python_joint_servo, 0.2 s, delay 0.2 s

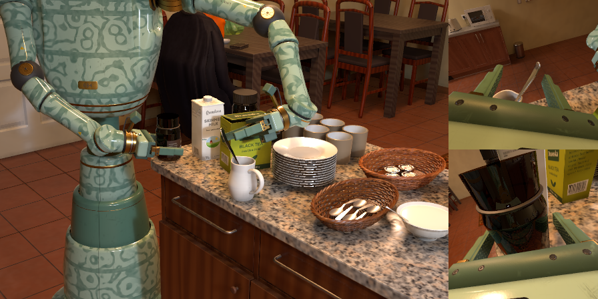R joints 43 -12 -105 49 -30 45 -136, 204 268 939, -42 89 -18, 91 42 -1, 100. L joints 60 73 -109 61 -132 -87 46, 419 453 1050, 53 -83 -19, -82 -44 -38, 70. Torso joints 486. Camera 1774 534 1533, -93 -7 -36, -8 100 2
right.servo_j([0.744, -0.208, -1.827, 0.861, -0.519, 0.793, -2.377])
right.gripper.move(0.100)
left.servo_j([1.048, 1.273, -1.909, 1.061, -2.310, -1.513, 0.806])
left.gripper.move(0.070)
torso.move(0.486)

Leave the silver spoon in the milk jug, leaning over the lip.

right.servo_j([0.802, -0.051, -1.815, 1.042, -0.525, 0.781, -2.347])
left.servo_j([1.041, 1.336, -1.896, 1.016, -2.290, -1.640, 0.890])
